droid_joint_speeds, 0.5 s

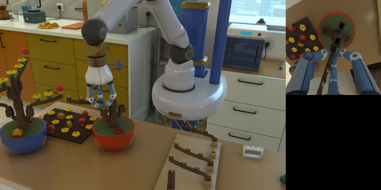R joints 31 29 19 89 -11 67 -48, 513 -148 175, -8 0 -100, 78 62 -6, 8, tips 0 -16 145, 8 6 143, -8 6 143. Torso joints 503. Base. Camera 1198 289 585, -84 -35 -42, -39 92 1

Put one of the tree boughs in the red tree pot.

[-0.01, 0.03, -0.01, 0.04, -0.01, -0.07, 0.01, 0.93, 0.000, 0.000, 0.000, 0.000, 0.000, 0.000, 0.000, 0.000, 0.000, 0.000, 0.000, 0.000, 0.000]
